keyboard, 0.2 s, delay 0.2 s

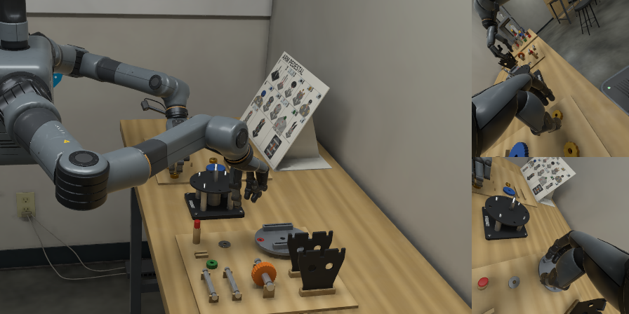R 67 728 1482, 0 100 0, 59 0 81, 31, tips 17 23 124, 26 71 125, 6 70 125, -13 40 67. L -128 816 1845, 1 100 -4, -24 4 97, 37, tips 17 -19 124, 26 -73 125, 6 -73 125, -13 -41 66. Base. Camera 1723, 2 39 92, 100 -6 0

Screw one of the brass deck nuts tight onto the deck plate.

R> x2 ring 0 1 1
